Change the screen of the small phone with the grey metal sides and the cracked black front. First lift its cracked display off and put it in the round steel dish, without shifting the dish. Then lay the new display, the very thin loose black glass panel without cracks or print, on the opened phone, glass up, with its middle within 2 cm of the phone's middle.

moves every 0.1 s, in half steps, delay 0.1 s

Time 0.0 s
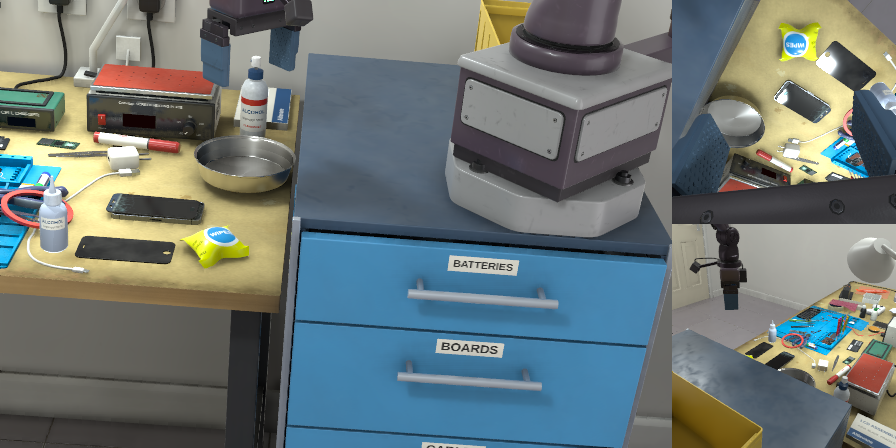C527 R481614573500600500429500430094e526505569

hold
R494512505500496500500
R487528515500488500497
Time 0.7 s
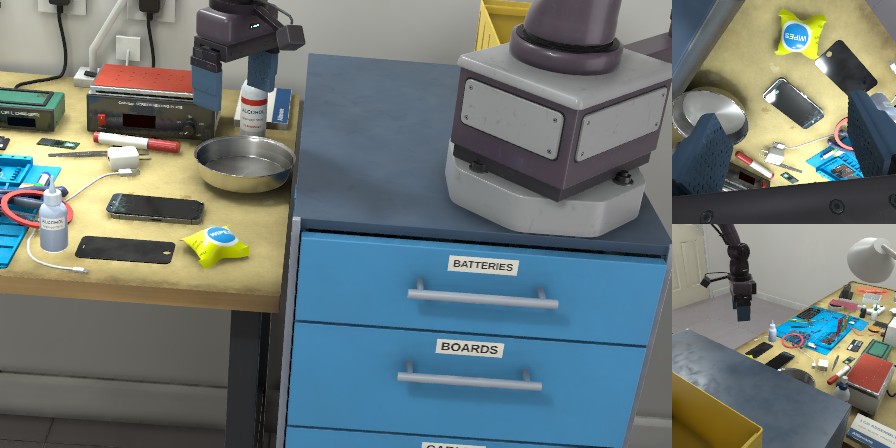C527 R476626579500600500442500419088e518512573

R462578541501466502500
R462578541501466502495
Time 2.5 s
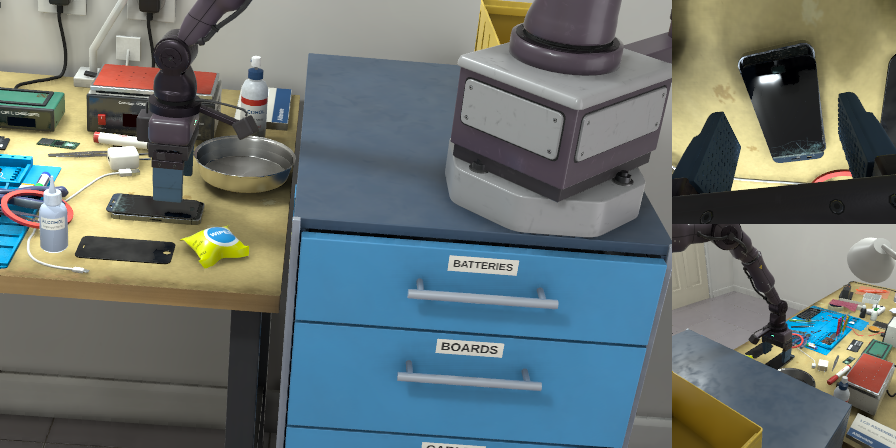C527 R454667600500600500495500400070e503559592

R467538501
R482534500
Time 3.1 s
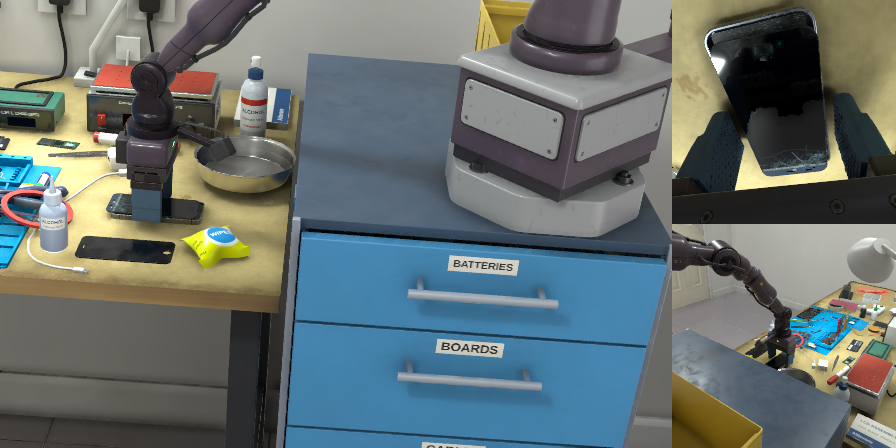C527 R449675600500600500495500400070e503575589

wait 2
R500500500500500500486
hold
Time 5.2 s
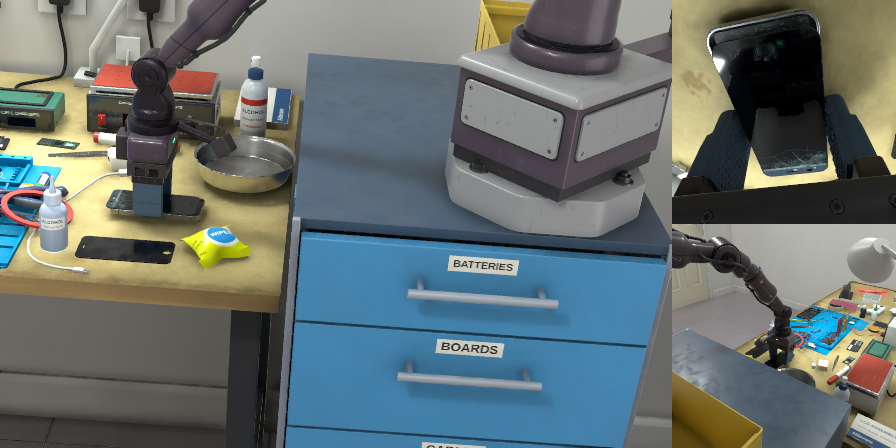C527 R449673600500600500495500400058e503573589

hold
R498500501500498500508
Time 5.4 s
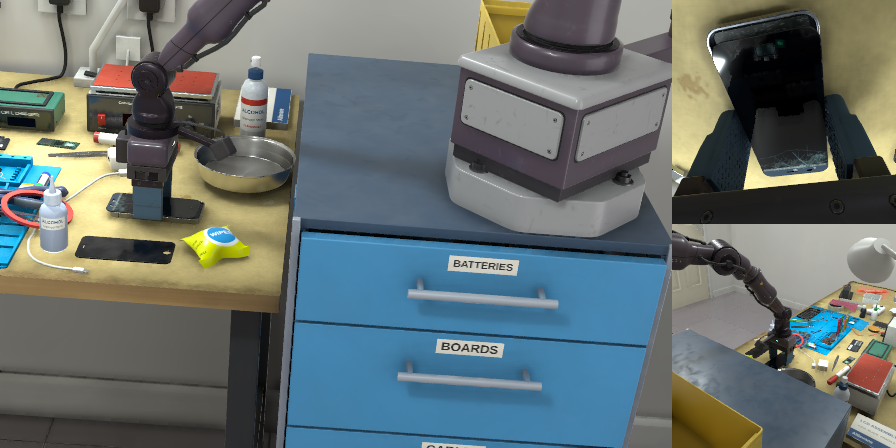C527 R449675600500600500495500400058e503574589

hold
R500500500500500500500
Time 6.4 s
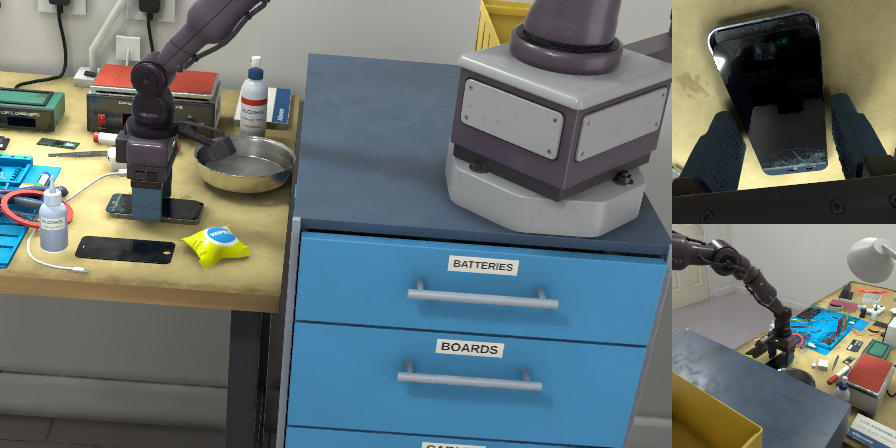C527 R449674600500600500496500400066e503574589

hold
R500500500500500500497
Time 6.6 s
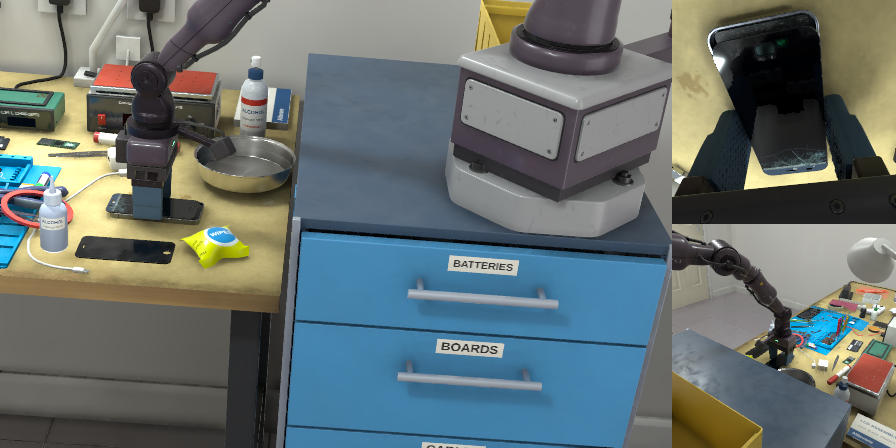C527 R449674600500600500496500400058e503574589

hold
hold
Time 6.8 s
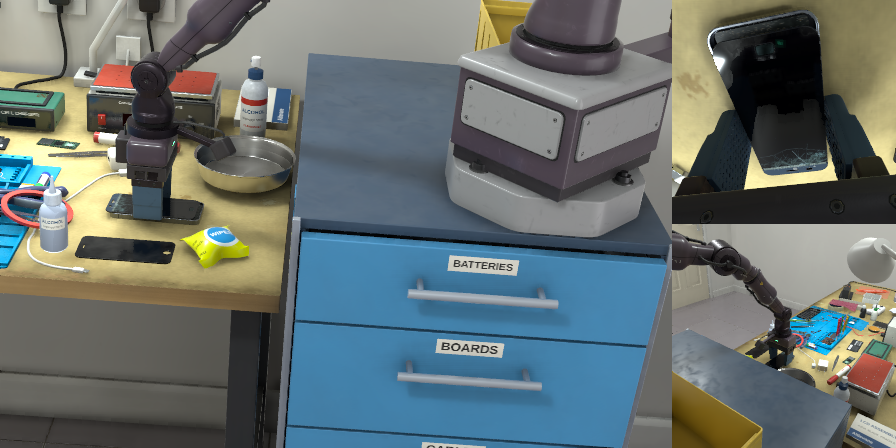C527 R449674600500600500496500400057e503574589

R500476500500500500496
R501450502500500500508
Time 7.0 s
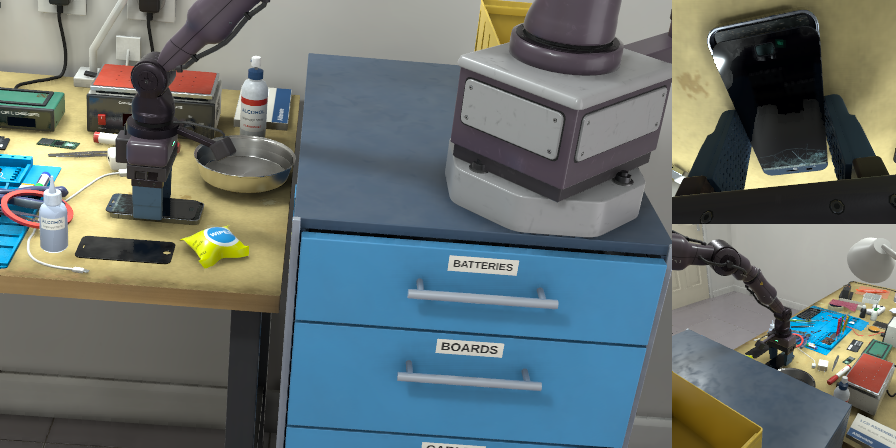C527 R449674600500600500496500400057e503574589

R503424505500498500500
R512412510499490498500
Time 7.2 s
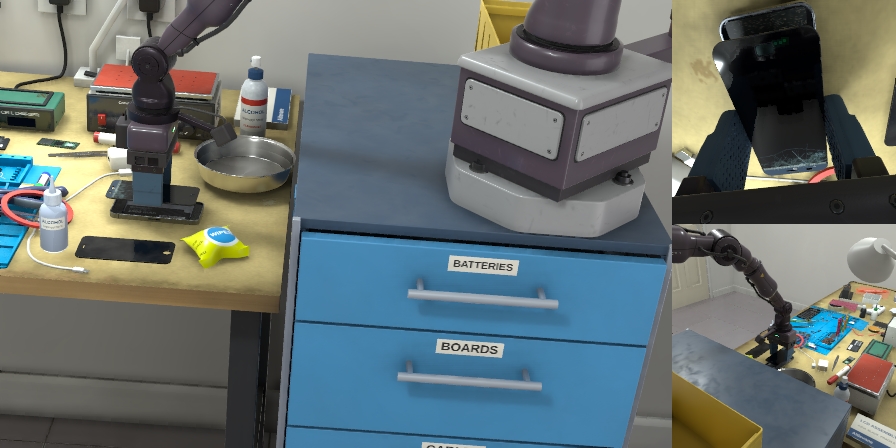C527 R449667600500600500496500400057e502568590

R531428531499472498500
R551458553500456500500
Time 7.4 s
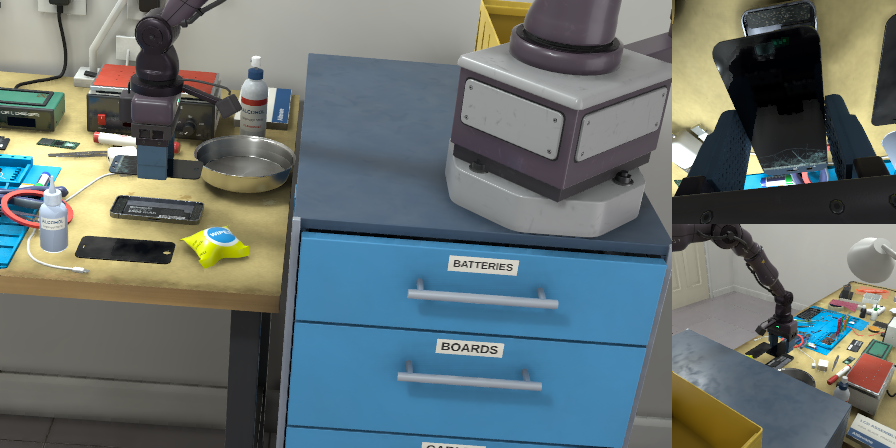C527 R450658602500600500502500400058e503559592

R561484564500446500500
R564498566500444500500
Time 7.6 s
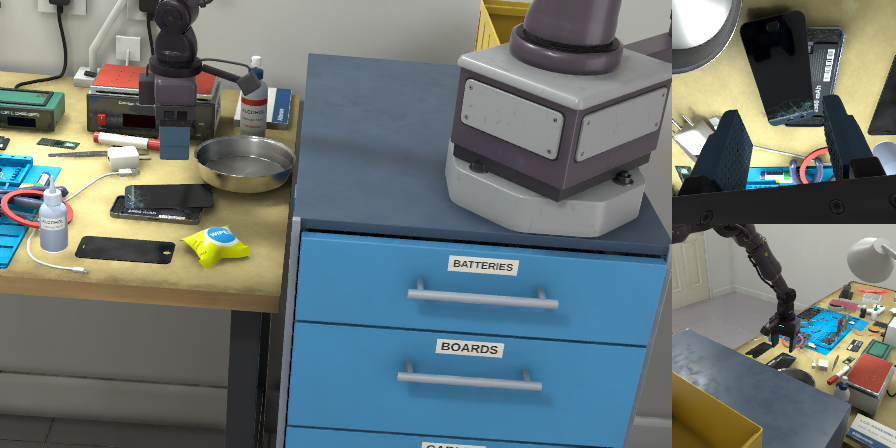C527 R456654608499600500520500402055e506551597

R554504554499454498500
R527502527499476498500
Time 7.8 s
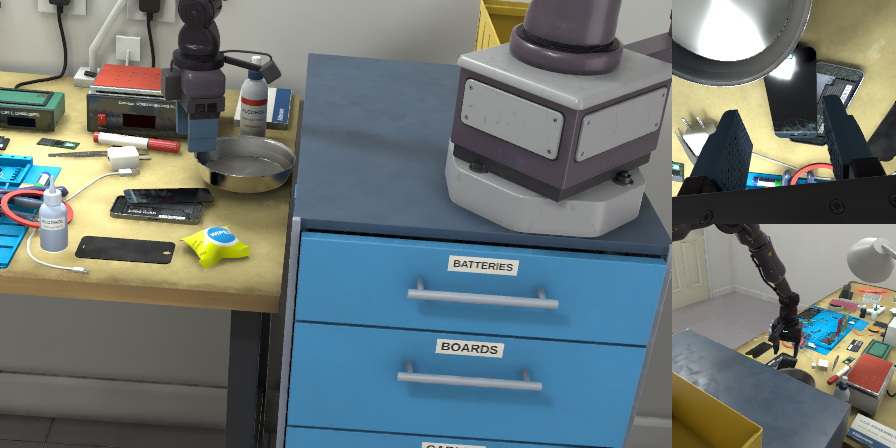C527 R463655615500600500539500408055e510549603

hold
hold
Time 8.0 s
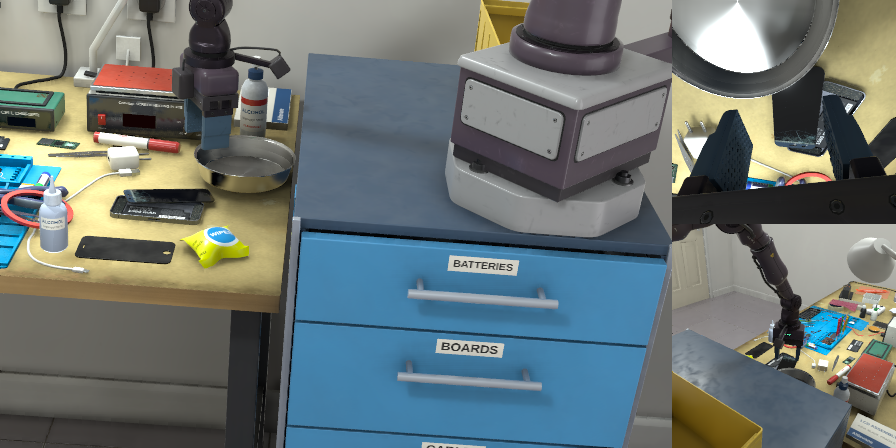C527 R465655617500600500545500411055e512548606

R489512492497504499513
R477524485495510498500
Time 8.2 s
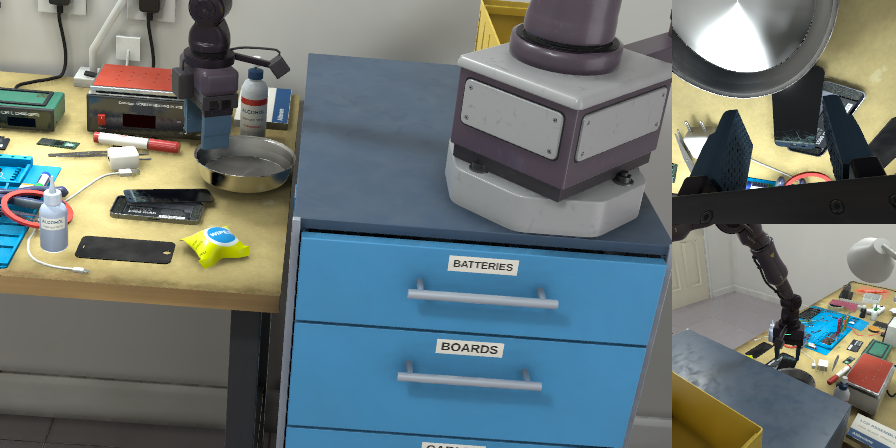C527 R465655617500600500545499411057e512548606

R461538475492516497500
R452548470492520497500
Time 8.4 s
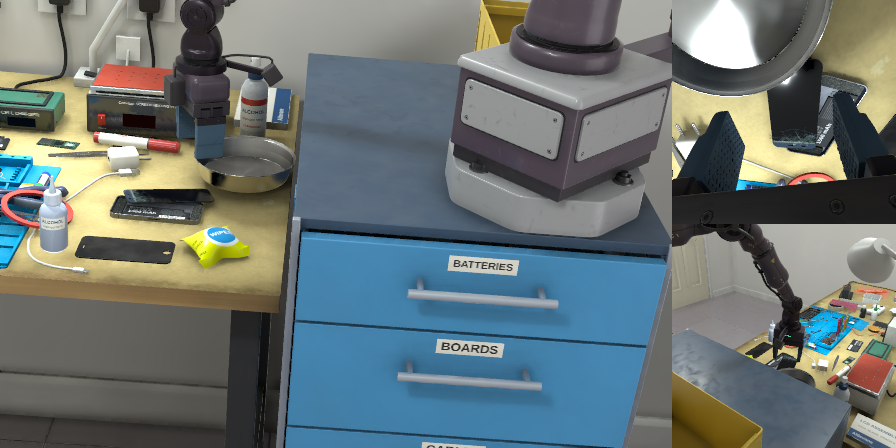C527 R462658615501600497541497409068e511552606

R457558472493518499500
R467562478493514499500
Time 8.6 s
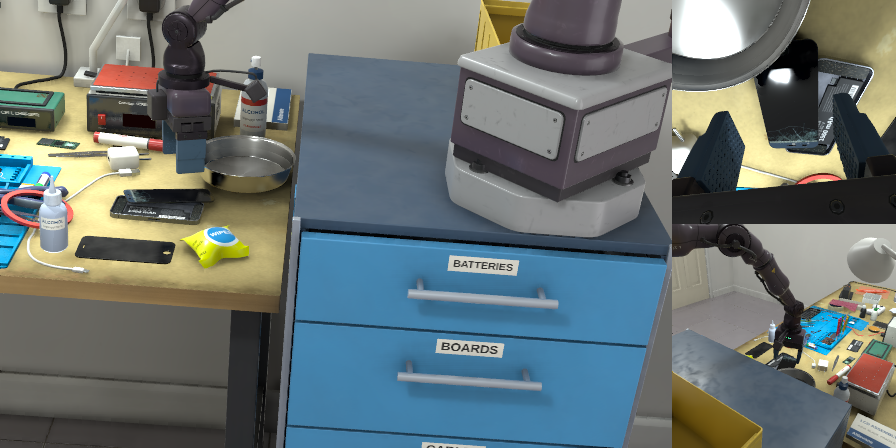C527 R456664612502600494534493406068e508560603

R480552487
R491538496
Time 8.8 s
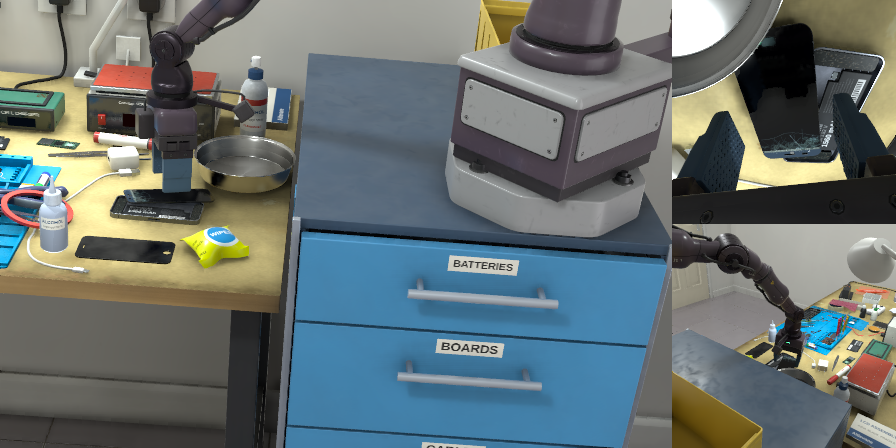C527 R453670610502600491530491405068e507570601

R497526499
R500518500
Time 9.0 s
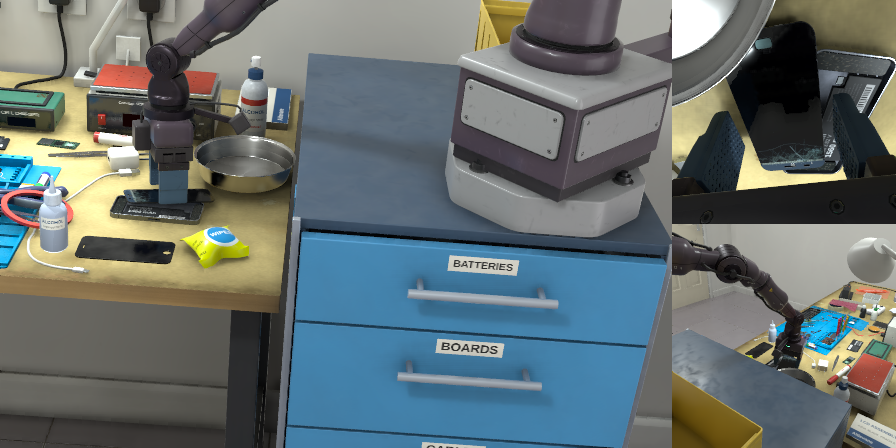C527 R453674609502600491530491405068e507576599

R499508503
hold
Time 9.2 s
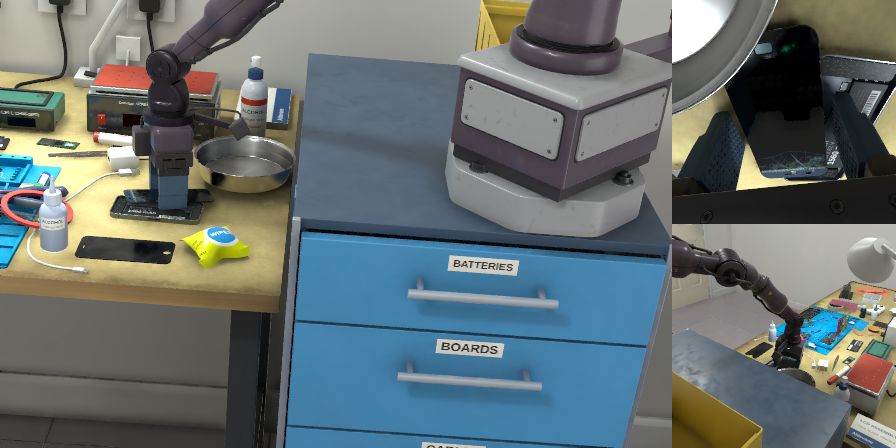C527 R453675609502600491530491405068e507578599

hold
R501502502500500500497
hold
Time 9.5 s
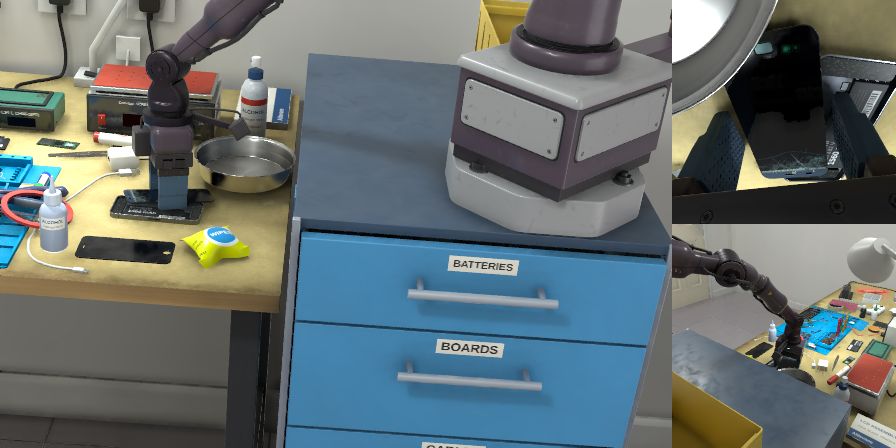C527 R453675609502600491529491405068e507578599

R500502500500500500497
hold
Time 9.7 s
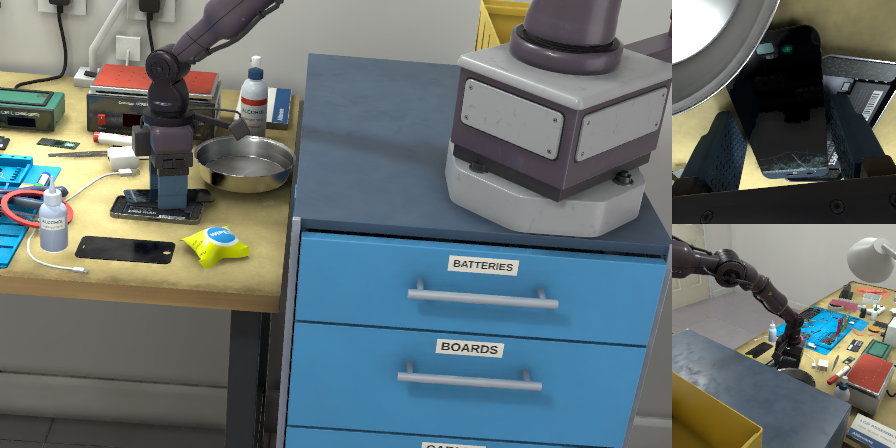C527 R453675609502600491529491405065e507578598

R500502500500500500497
hold
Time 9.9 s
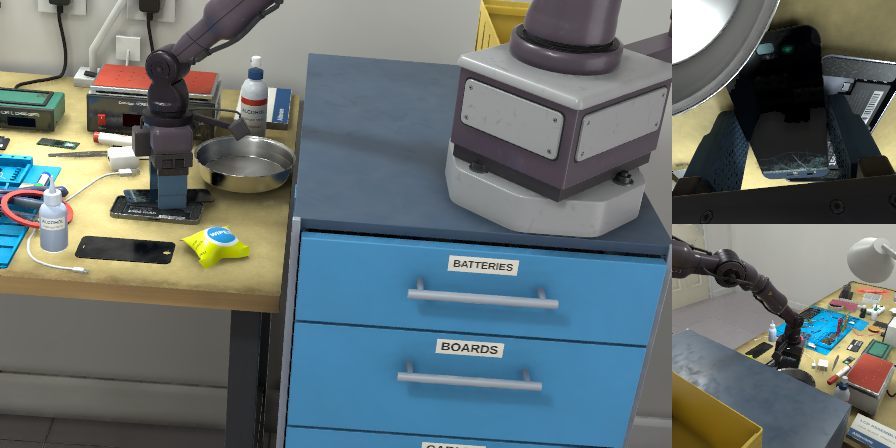C527 R453675610502600492529491405062e507579598

R502500499498500501497
hold
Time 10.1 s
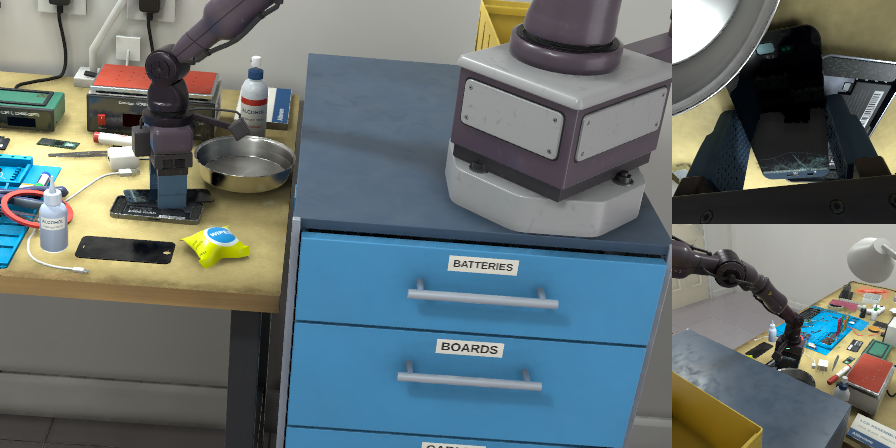C527 R453675610502600492529491405059e507579598

R500502500
hold
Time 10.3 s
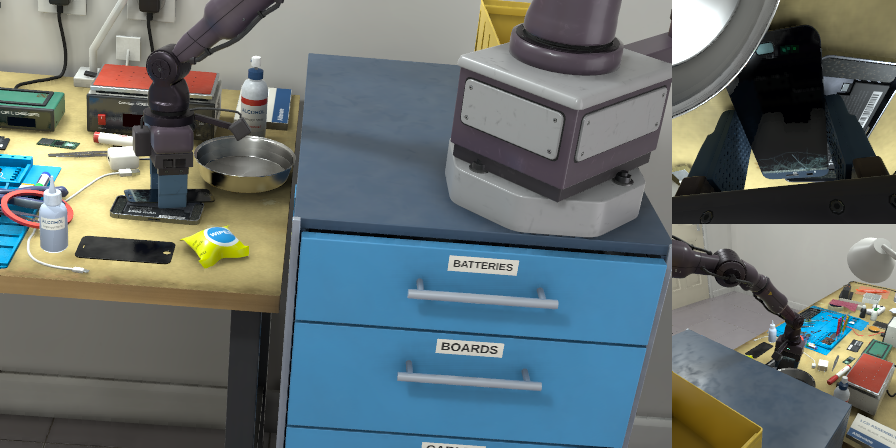C527 R453675609502600491529491405057e507578599

hold
R496494497503500501500
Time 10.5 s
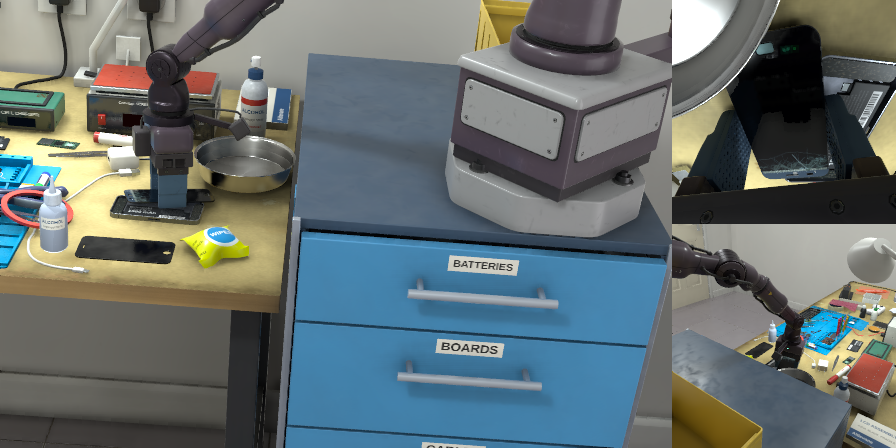C527 R453675609502600491529491405057e507579599

R490486494505500502500
R484474490507500501500
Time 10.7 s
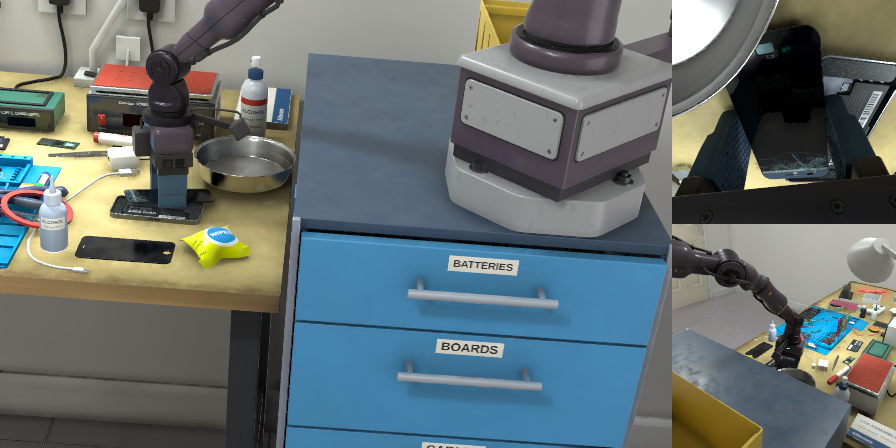C527 R453675609502600492529492405057e507578598

R479464486506500499500
R482454487506496499500
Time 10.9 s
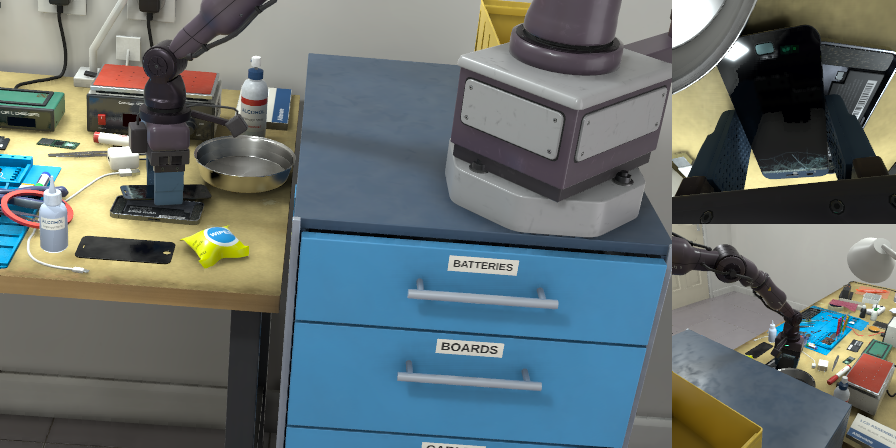C527 R451673608501600495529494404057e506575597

R489450492506490499500
R504454504507480501500
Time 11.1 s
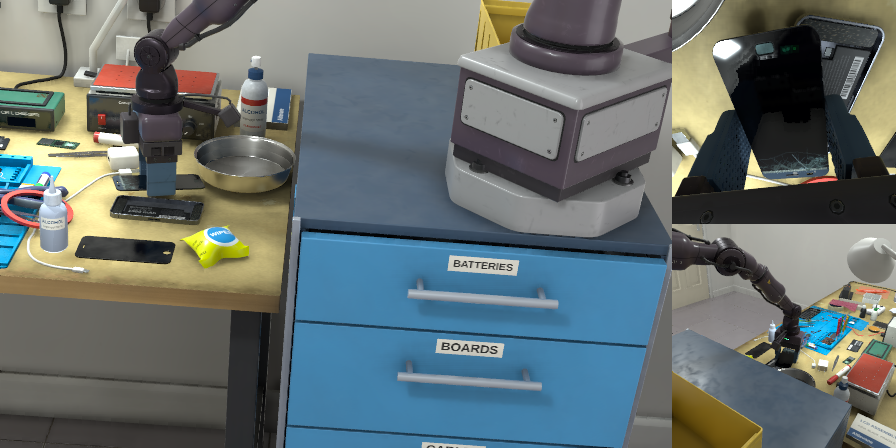C527 R449668607502600497530497405057e505571596

R521464519507472501500
R540480536507468501500
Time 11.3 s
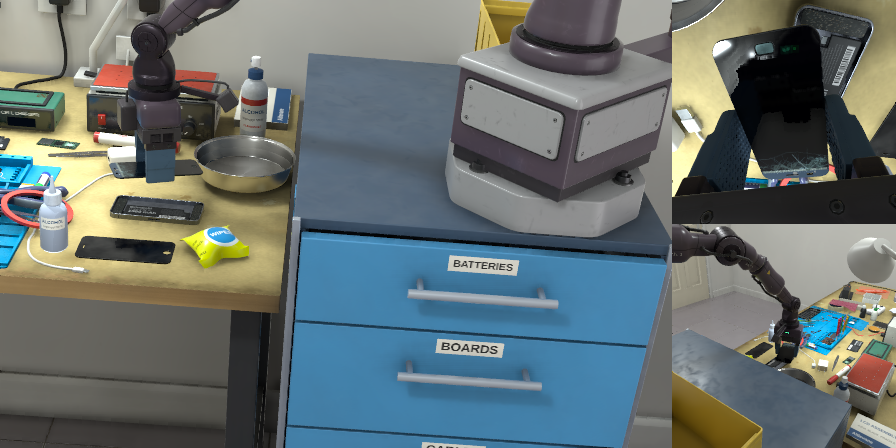C527 R449663607502600500536499407057e504565596

R556492546506464499500
R569500557504462500500
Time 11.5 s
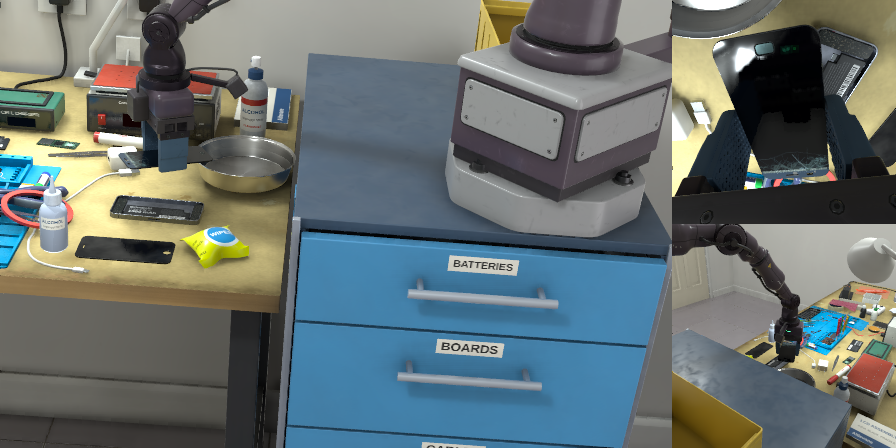C527 R453660610501600503547502412057e506559598

R576504563504464500500
R578508562503466501500
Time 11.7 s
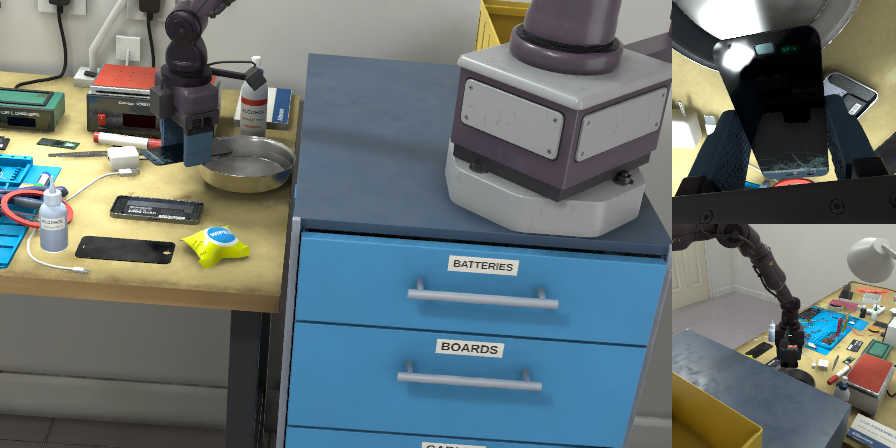C527 R460660616501600505559503420057e508555603

R571510556500470500500
R556510546500480500500
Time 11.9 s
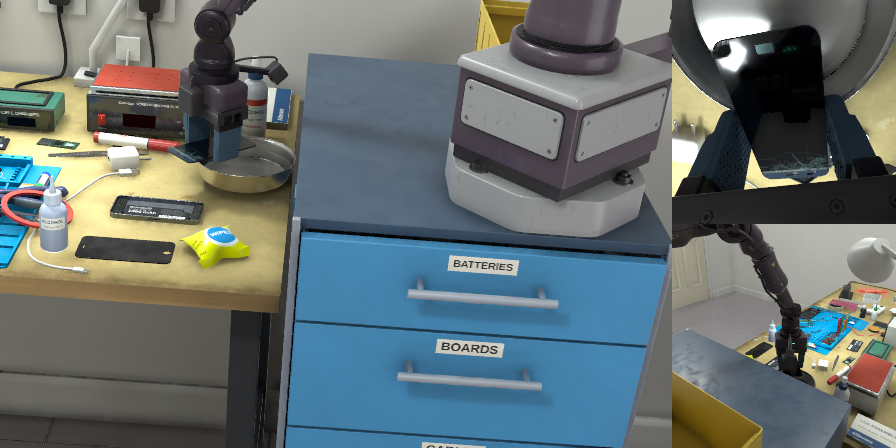C527 R469661623499600506569505428057e512552608

R541510533500488500500
R522506518
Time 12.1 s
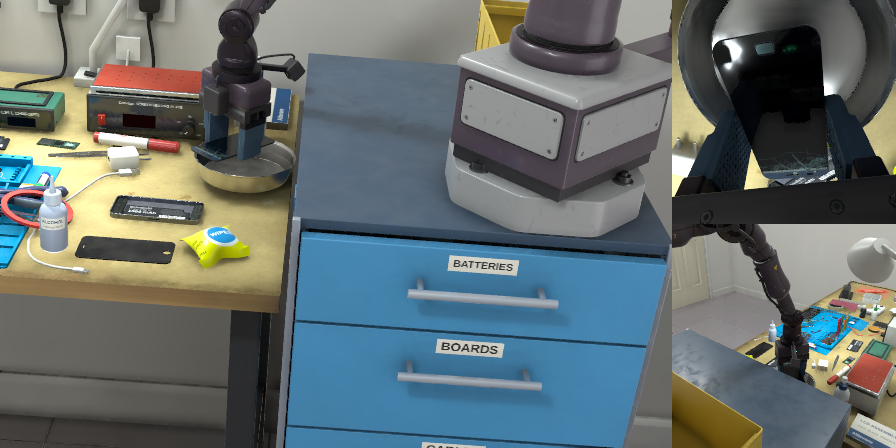C527 R475662628499600506575505434057e516551613

R507502505
hold
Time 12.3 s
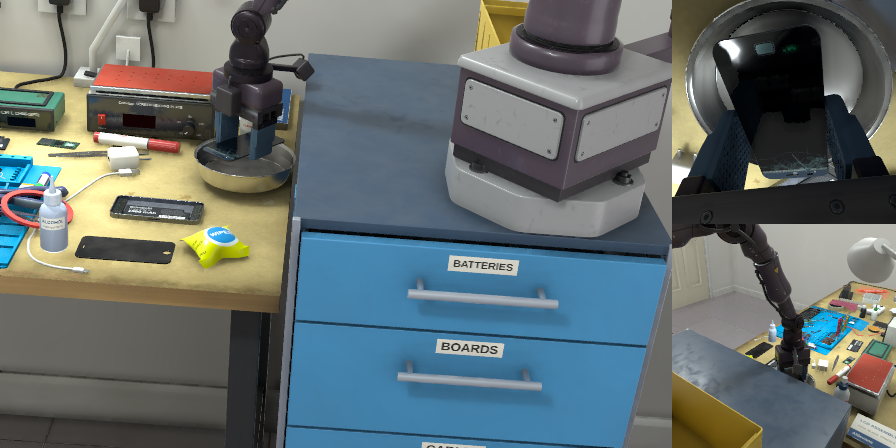C527 R478663631498600506577505436057e518552615

hold
R500512500
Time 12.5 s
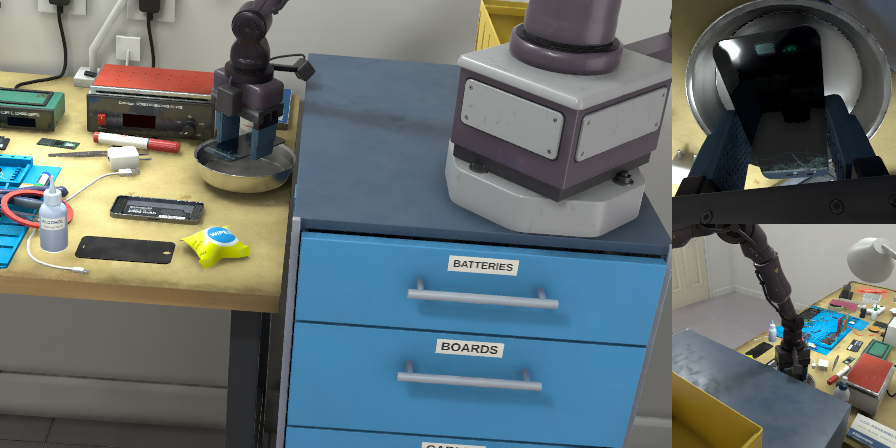C527 R478663631499600506577505436057e518551615

R502524499
R502530499
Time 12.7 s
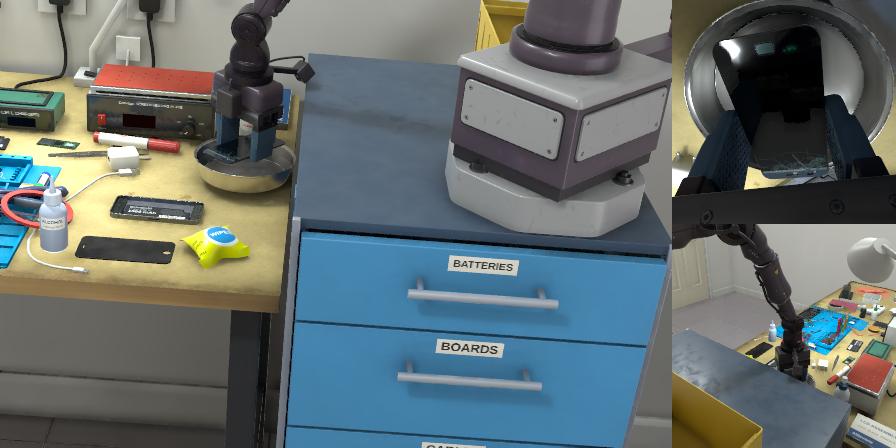C527 R478665631499600506576505436057e518552615

R502530499
R500534496497498504500
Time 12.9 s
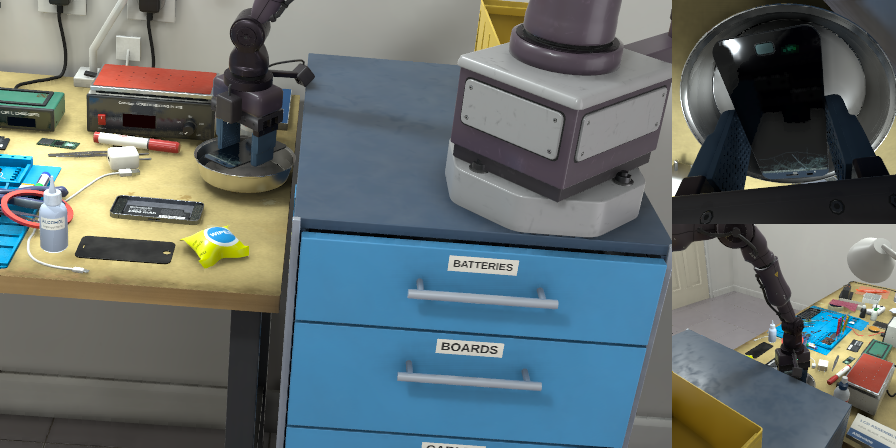C527 R478666631501600508576504435057e517554614

R496536493
hold
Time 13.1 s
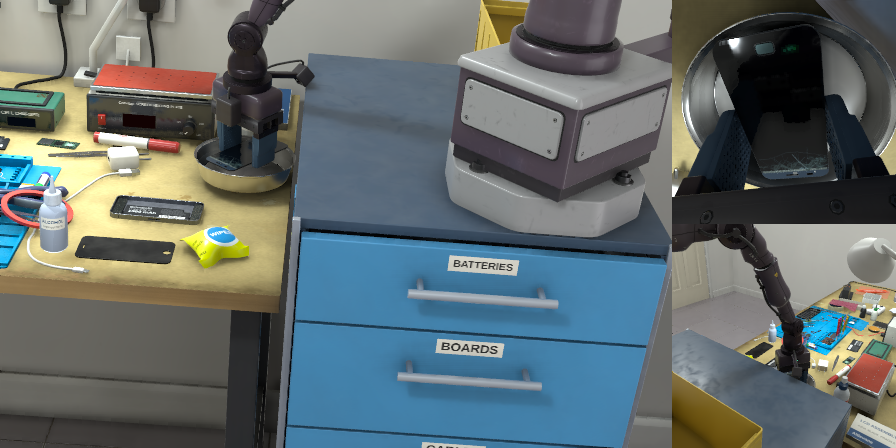C527 R479666632504599510576504435057e515555612

R494532487490496512512
hold
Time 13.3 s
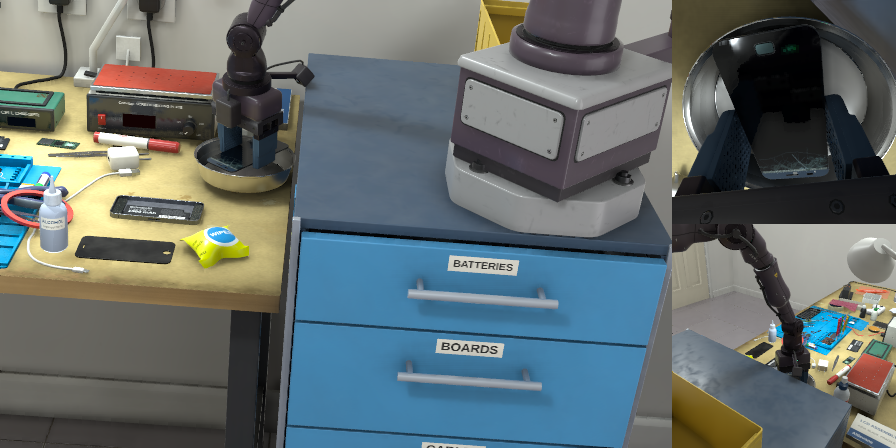C527 R479667632505599511576504435057e515555612

hold
hold
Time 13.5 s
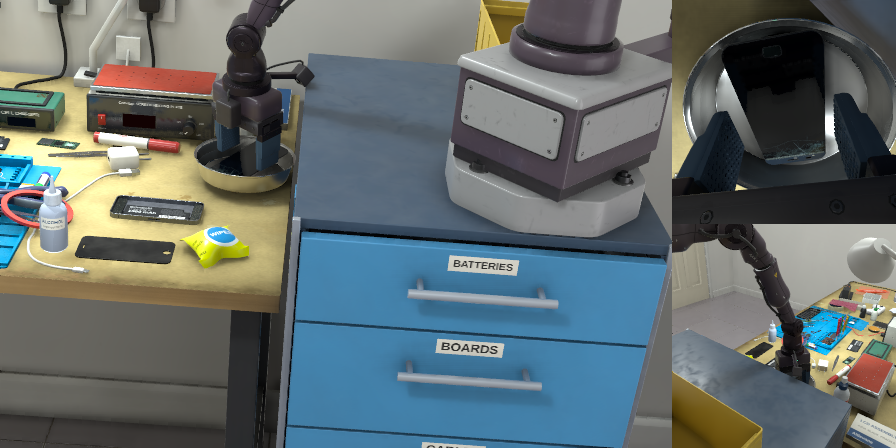C527 R479667632505599512576504435069e514555611

hold
hold
R492504484479496512500
